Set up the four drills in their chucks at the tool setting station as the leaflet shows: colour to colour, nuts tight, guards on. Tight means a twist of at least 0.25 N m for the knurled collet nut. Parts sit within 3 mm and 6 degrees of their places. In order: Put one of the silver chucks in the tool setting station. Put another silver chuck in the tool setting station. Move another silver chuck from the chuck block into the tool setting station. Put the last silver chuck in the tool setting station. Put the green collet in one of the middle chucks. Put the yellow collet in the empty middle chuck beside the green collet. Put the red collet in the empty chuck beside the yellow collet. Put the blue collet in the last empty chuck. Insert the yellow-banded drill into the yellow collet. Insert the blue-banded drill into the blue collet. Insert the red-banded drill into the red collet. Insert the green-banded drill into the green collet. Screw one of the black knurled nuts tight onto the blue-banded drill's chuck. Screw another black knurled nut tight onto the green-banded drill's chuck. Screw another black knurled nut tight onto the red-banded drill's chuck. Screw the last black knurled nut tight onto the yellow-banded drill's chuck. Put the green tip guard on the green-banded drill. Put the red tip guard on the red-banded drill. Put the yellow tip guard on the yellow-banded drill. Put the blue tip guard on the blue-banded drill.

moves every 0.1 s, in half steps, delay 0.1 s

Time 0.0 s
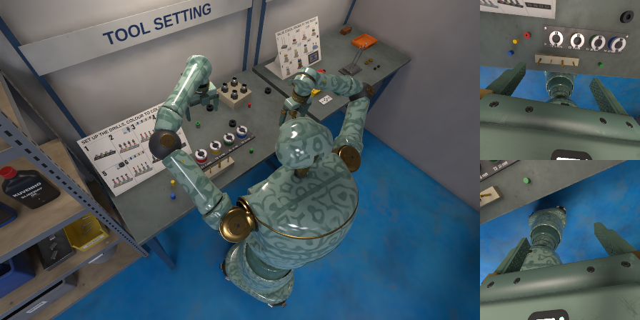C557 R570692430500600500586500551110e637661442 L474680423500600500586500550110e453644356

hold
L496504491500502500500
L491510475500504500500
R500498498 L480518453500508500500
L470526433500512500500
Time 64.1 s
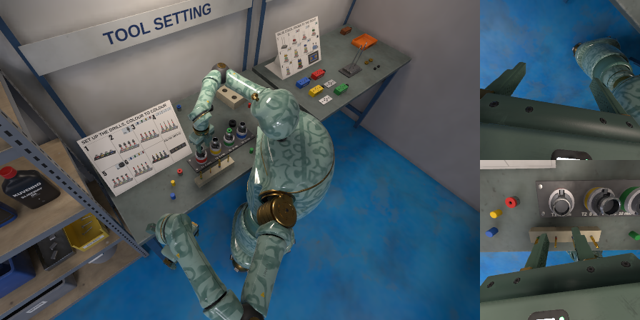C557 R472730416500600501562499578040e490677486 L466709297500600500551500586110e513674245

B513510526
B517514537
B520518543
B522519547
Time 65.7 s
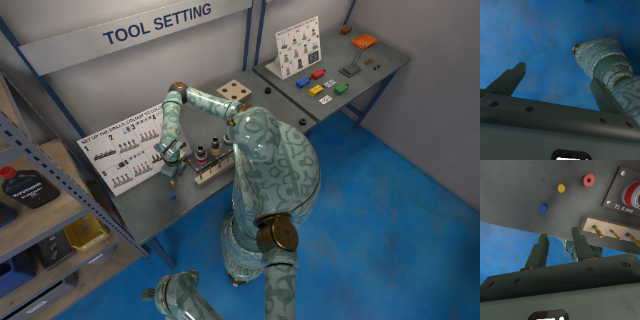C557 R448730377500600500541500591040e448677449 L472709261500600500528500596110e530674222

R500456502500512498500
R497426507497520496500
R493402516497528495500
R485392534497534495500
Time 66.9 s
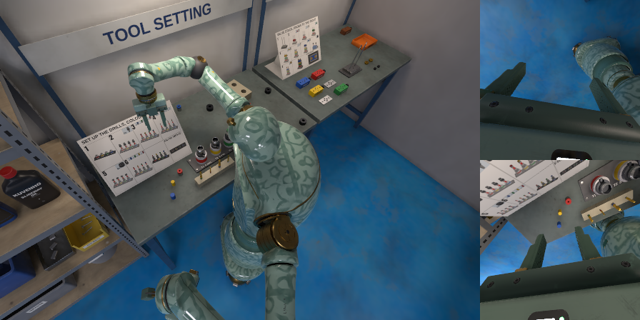C557 R428687413506599485593500536050e466660471 L472709261500600500528500596110e530674222

R433506610491552498500
R433514612492552500500
R435520611492552502500
R434530608492552502500
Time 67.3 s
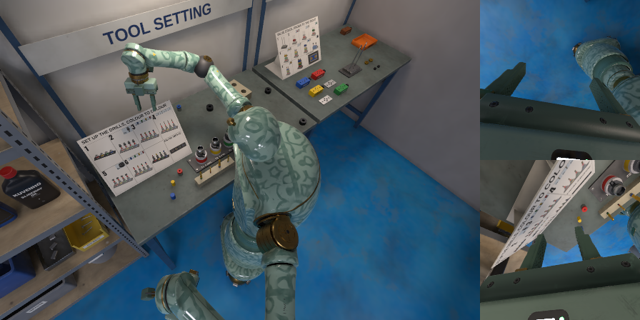C557 R413689437500597476600499498050e472664478 L472709261500600500528500596110e530674222

R434540606493552504500
R436554603493552504500
R441566598493550506500
R445580589495550505500
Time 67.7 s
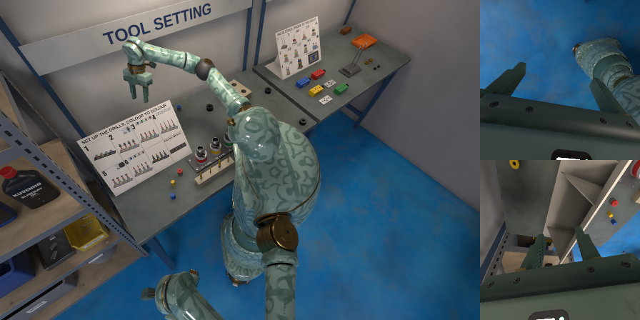C557 R399698459489595471592499460050e473669480 L472709261500600500528500596110e530674222

R449592580495550505500
R457604568495548507500
R463612559496546509500
R471620547496542509500
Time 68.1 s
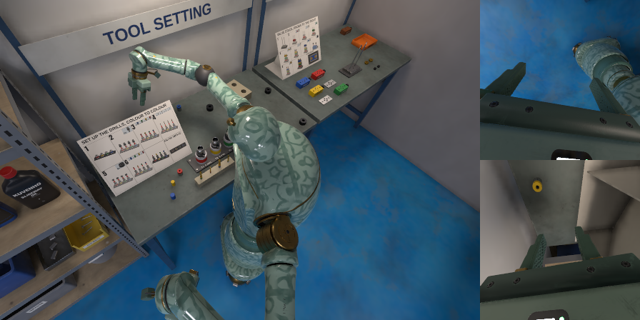C557 R388719475475593473572499430050e473678481 L472709261500600500528500596110e530674222

R479624535496540509500
R487620525497538507500
R493610516499532506500
R495584507499522506500
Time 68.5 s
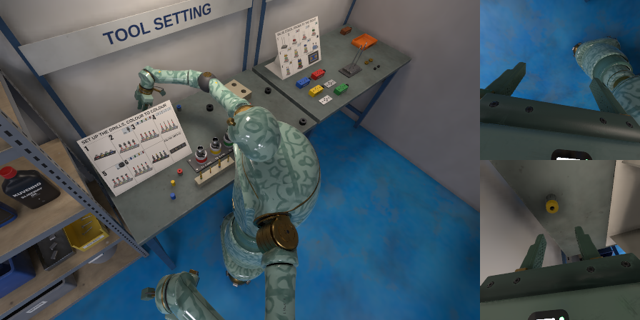C557 R384744482464591479548499412050e475688483 L472709261500600500528500596110e530674222

R498556502499514504500
R502530500
R502510500
hold
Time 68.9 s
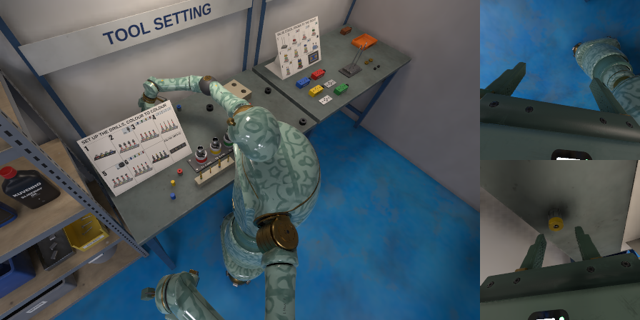C557 R384754483460590482540499409050e476693483 L472709261500600500528500596110e530674222

hold
hold
hold
R500500498
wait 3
R498510502
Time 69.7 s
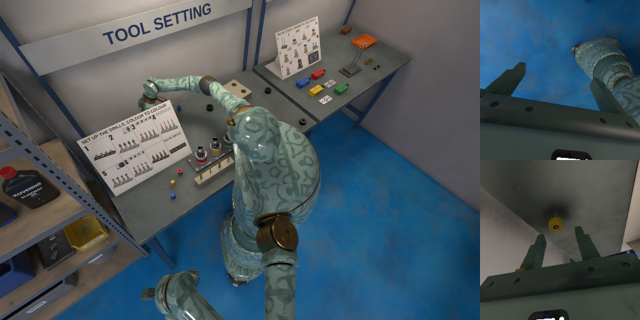C557 R383755482460590482541500409050e476693483 L472709261500600500528500596110e530674222

R497520505502500500500
R497526505
R498526502
R500514500
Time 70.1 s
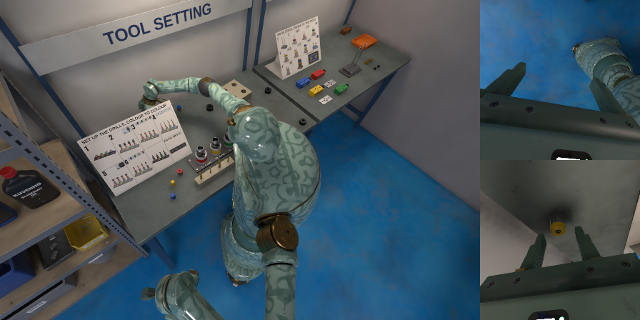C557 R383758483460590483541500409050e475695482 L472709261500600500528500596110e530674222

R500504500500500500460
R502500500500500500460
R502500500500500500461
hold
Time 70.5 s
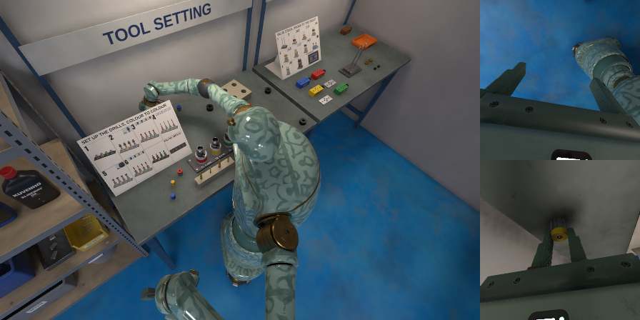C557 R383761483460590482541500409024e474696481 L472709261500600500528500596110e530674222

hold
hold
R500478500500498500500
R502454500500494500500
R504424497500486500500
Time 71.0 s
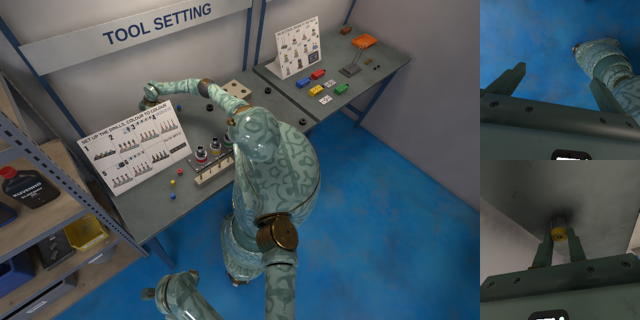C557 R383759483460590482541500409025e474695482 L472709261500600500528500596110e530674222

R505400495500480500500
R510382490500474500500
R515374485500470500500
R523372481500466500500
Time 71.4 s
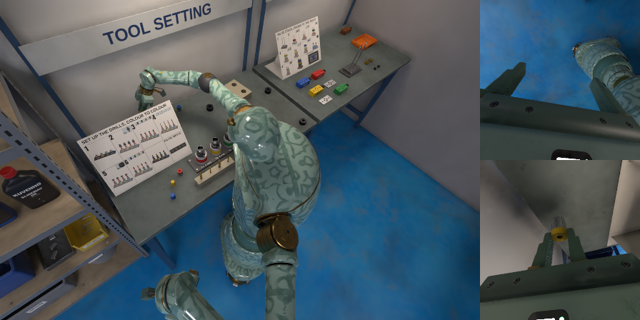C557 R384739482463590477554501416025e476688483 L472709261500600500528500596110e530674222

R529374474500464498500
R538378466498464498500
R547384460498462498500
R557392451500460500500
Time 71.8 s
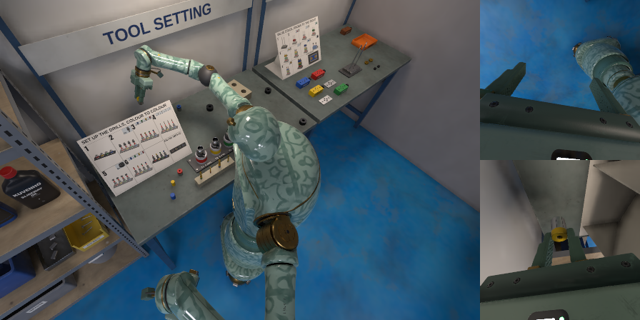C557 R390712477470590468574500432025e476679484 L472709261500600500528500596110e530674222

R567402441500460500500
R580418432500460498500
R589434426500460498500
R596452421498460498500
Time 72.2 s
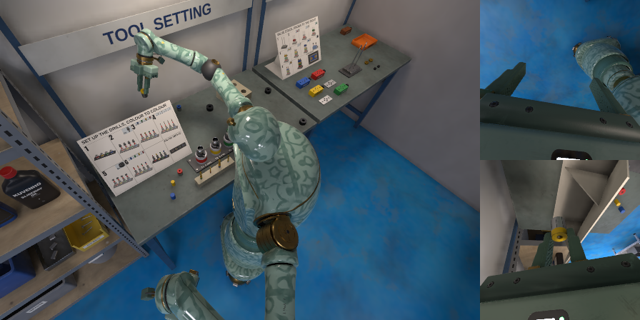C557 R405691464480590461590501457025e480672486 L472709261500600500528500596110e530674222

R599466418498460498500
R601482418500460498500
R601500418500462498500
R594530423497464496500
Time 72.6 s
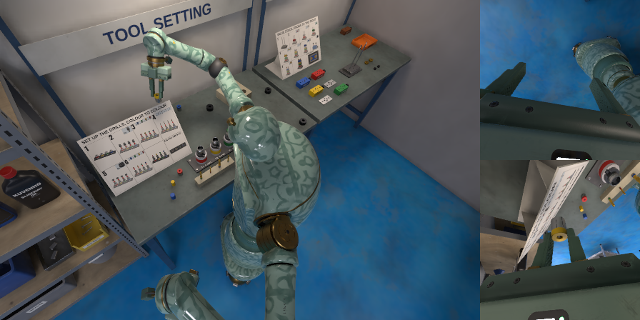C557 R426684447492590458599501485025e487673490 L472709261500600500528500596110e530674222

R584560434497466496500
R560584455498470498500
R537592474498474498500
R520576488500482498500
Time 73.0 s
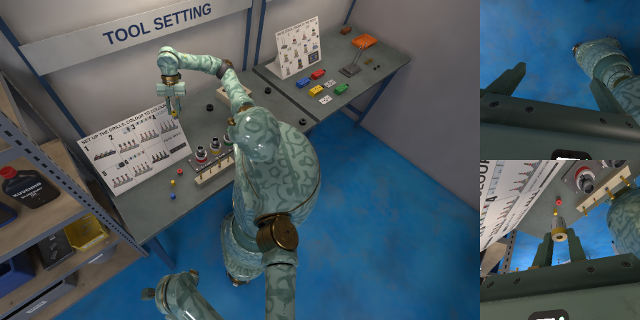C557 R443696433503590457600501509025e495677493 L472709261500600500528500596110e530674222

R509552496500490500500
R504528497500494500500
R502508500
hold
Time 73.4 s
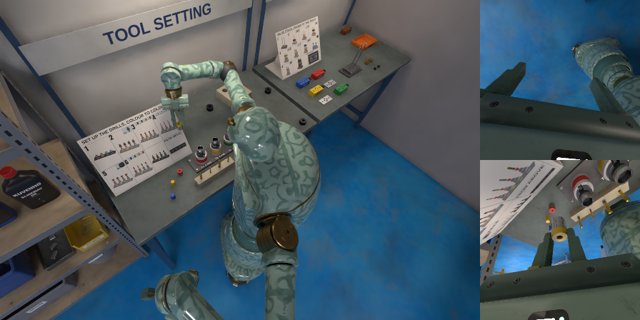C557 R446708431508590457598500519025e497680494 L472709261500600500528500596110e530674222

hold
B499500499
B493499490
B483497474
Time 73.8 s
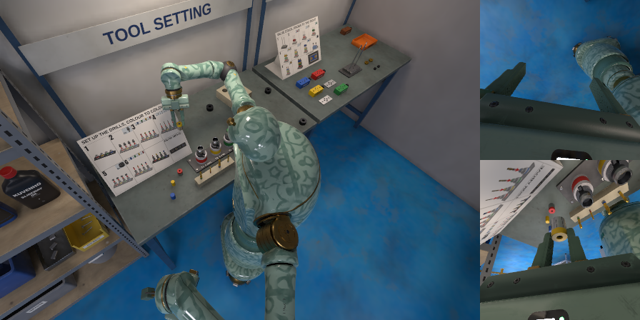C557 R446708432509590458598500519025e498680494 L472709262500600500529500596110e530674222

B472495457
B465494446
B462494442
B463494444
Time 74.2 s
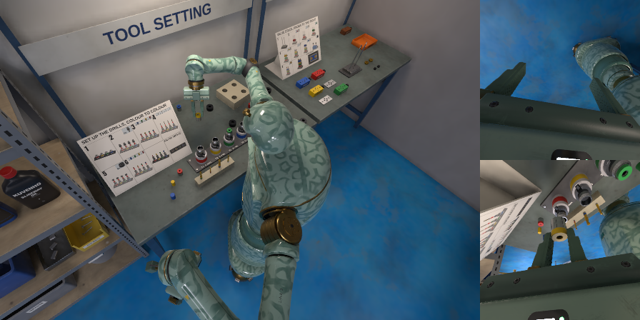C557 R470708449502590457600500505025e524680502 L472709277500600500542500591110e525674228

B469495454
B480497470
B492498487
hold
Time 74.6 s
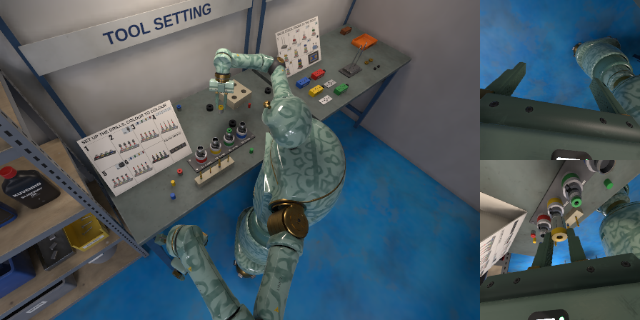C557 R492708461497590456600500493025e557680508 L474709290500600500552500585110e519674236

hold
hold
hold
hold
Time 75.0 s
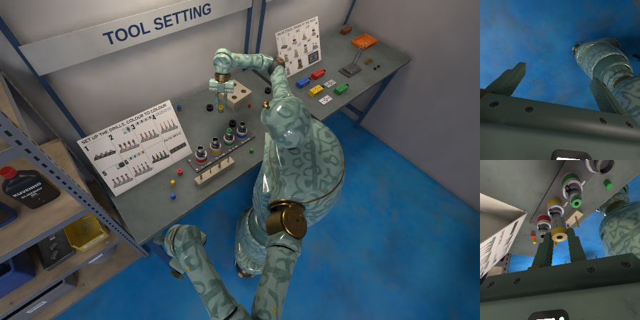C557 R491708461497590457600500493025e557680508 L473709290500600500552500585110e519674237

hold
R496500478500496500500
R491502455500490500500
R481512426500480500500
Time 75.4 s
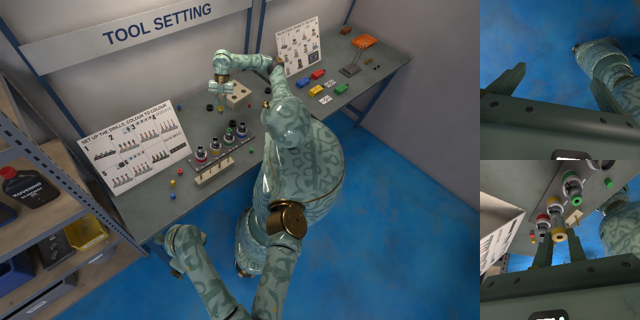C557 R491708458498590457600500496025e556680508 L473709290500600500552500585110e519674237

R475528407498472500500
R478556413498470500500
R486576431498472502500
R494572460498480502500
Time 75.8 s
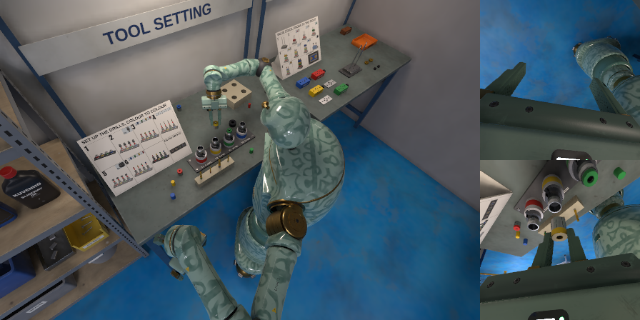C557 R486718440508590457599499516025e540680506 L473709289500600500552500585110e519674237

R499552486500488500500
R502528498500494500500
hold
R500500502
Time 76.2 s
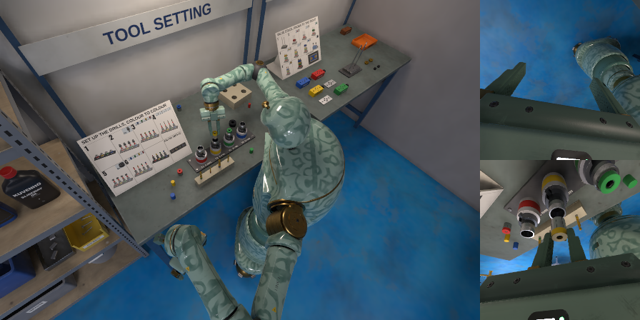C557 R485728436511590457597500524025e535684504 L473709290500600500552500585110e519674237

hold
hold
R502504500
R502508500
R502510500500500502500
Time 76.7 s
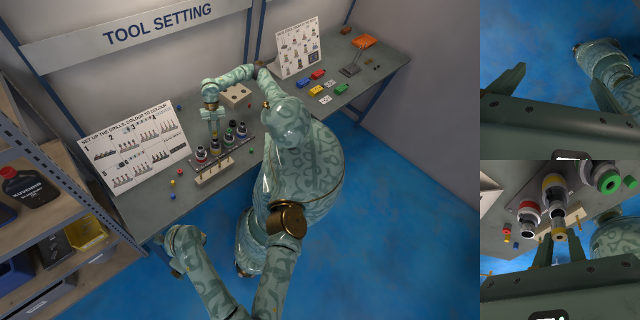C557 R485728436511590457597500524025e536684504 L473709290500600500552500585110e519674237

R502510500
R502508500
R502506500
R500506500
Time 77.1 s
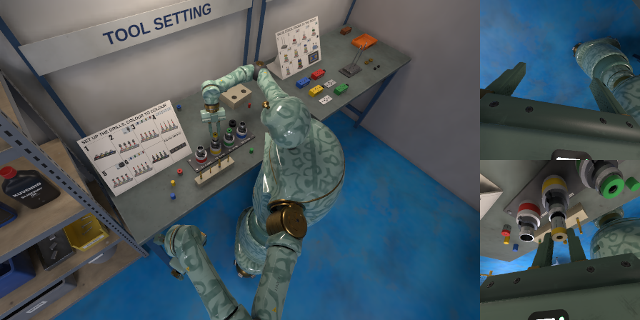C557 R485730436510590458597501524025e536684504 L473709290500600500552500585110e519674237

R500504500
R502502500
R502502500
R502504500
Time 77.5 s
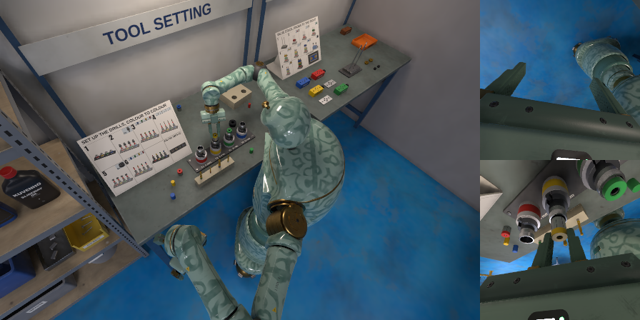C557 R485732436510590458597500524025e536685504 L473709290500600500552500585110e519674237

R500504500
R500506500
R500508500
R500508500
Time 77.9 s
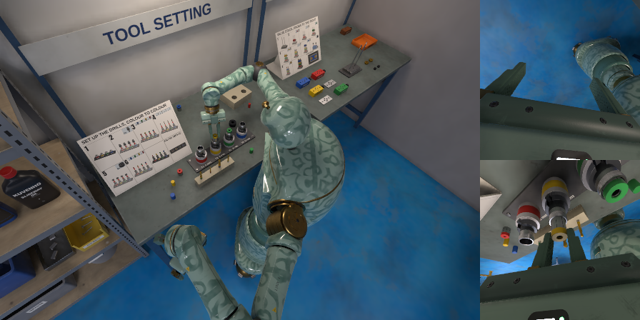C557 R485733436510590458597500524025e536685504 L473709290500600500552500585110e519674237

R500510500
R500510500
R500510500
R500506500
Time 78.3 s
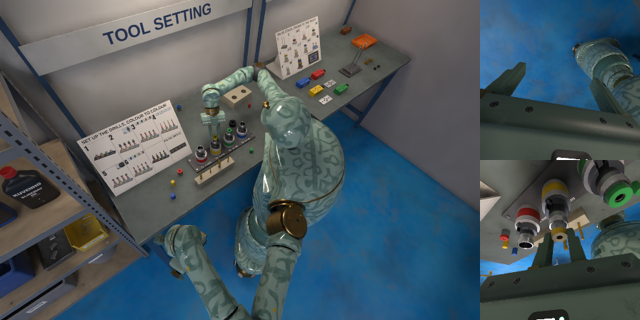C557 R485735436510590458597500524025e536686504 L473709290500600500552500585110e519674237

R500504500
hold
R500502500
R500502500
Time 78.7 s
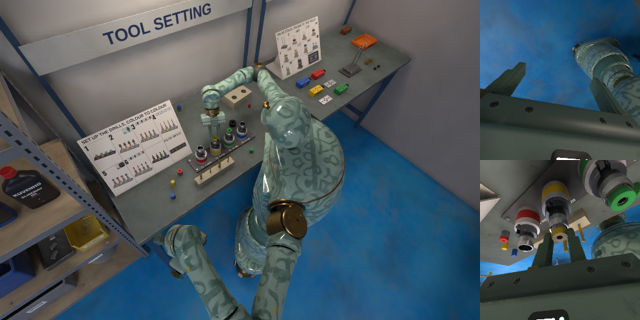C557 R485737436510590458597500524025e536686504 L473709290500600500552500585110e519674237

R500502500
R500504500
hold
R502502500
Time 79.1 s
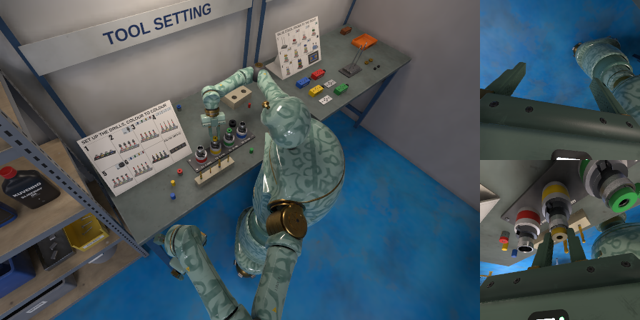C557 R485738436510590458597500524025e536687504 L473709290500600500552500585110e519674237

R502504500
hold
R502498500
hold
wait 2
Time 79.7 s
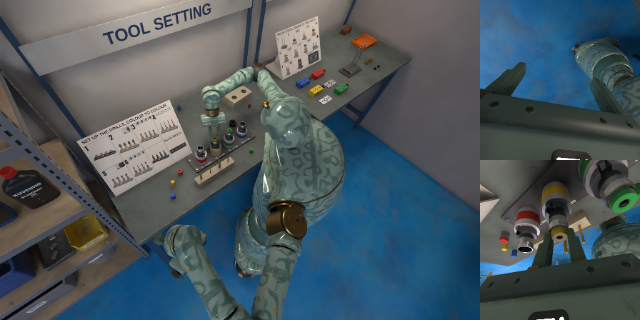C557 R485738436510590458597500524025e536687504 L473709290500600500552500585110e519674237

hold
hold
R502500500500500500515
hold
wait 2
